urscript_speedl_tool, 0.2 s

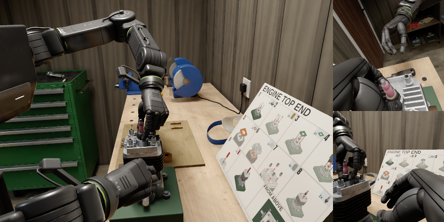R -74 287 400, -4 63 78, 87 -36 34, 11, tips 13 27 105, 18 51 105, 3 51 105, -10 52 102, -23 53 92. L -69 266 543, -30 94 -15, -42 1 91, 9, tips 14 -24 104, 13 -52 105, 6 -38 53, -8 -35 47, -18 -34 43. Base. Camera 462, -1 35 94, 100 4 0

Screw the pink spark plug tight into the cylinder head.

speedl(in_tool([-0.002, -0.001, -0.002, 0.00, 0.00, 0.00]), a=5) # right
rq_move(221) # right
set_thumb([0.000, 0.000, 0.000]) # right
set_index([0.000, 0.000, 0.000]) # right
set_middle([0.000, 0.000, 0.000]) # right
set_ring([0.000, 0.000, 0.000]) # right
set_little([0.000, 0.000, 0.000]) # right
speedl(in_tool([0.005, -0.006, -0.002, -0.65, 0.05, 1.79]), a=5) # left
rq_move(255) # left
set_thumb([0.000, 0.000, 0.000]) # left
set_index([-0.002, -0.007, 0.004]) # left
set_middle([0.000, 0.000, 0.000]) # left
set_ring([0.000, -0.006, -0.006]) # left
set_little([0.000, 0.000, 0.000]) # left
set_base([0.000, 0.000, 0.00])
